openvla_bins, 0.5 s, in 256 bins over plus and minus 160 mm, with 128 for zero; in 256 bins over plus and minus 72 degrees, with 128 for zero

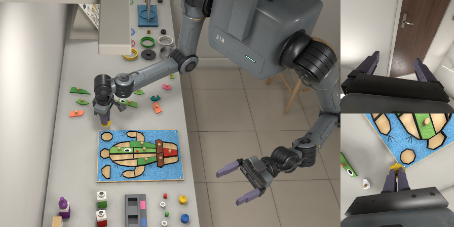R -276 27 1800, -8 65 76, -32 70 -63, 11. L 177 216 1253, -87 35 -35, 49 69 -54, 94. Base. Camera 1470, 8 -65 -75

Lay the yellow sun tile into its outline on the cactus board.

132 164 123 128 124 124 0 128 128 128 128 128 128 255 128 128 128
